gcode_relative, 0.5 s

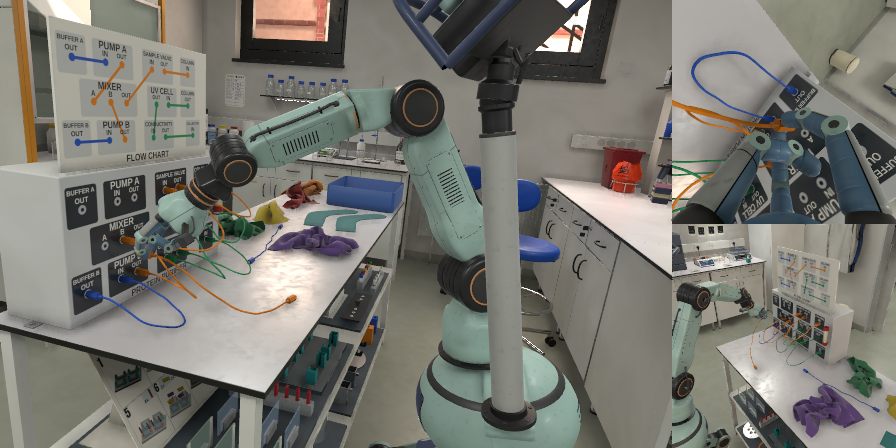R 570 262 160, 64 14 -76, 74 16 65, 19, tips 0 28 102, 11 -1 141, -12 -1 141. Base. Camera 10 928 455, 27 -93 -25, -95 -29 8

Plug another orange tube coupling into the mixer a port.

G91 G1 X68.6 Y-16.5 Z-7.8 A0.1 B0.3 C-8.1 S3.8
